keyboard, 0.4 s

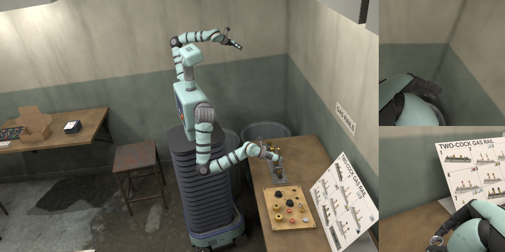R 351 1163 1380, 59 65 48, 63 0 -78, 5, tips 13 27 104, 13 54 105, 5 37 53. L 243 690 2018, 76 53 -37, -20 -36 -91, 81, tips 13 10 103, 18 -89 104, 3 -89 105. Base. Camera 1287, -8 53 85, 99 16 0

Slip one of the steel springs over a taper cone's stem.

R> a1 r13 w89 q5 x5 L> w1
